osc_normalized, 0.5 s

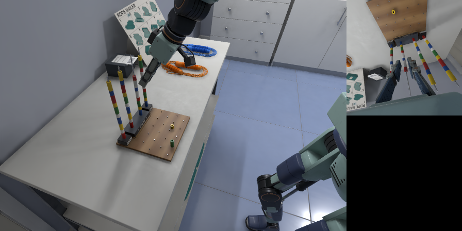R 639 -193 997, 50 -12 -85, 24 97 1, 23. Camera 482 362 1379, 9 -71 -70, -99 -11 -1

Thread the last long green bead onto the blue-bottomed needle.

[-0.323, 0.323, -0.389, 0.004, 0.011, 0.000, 0.66]
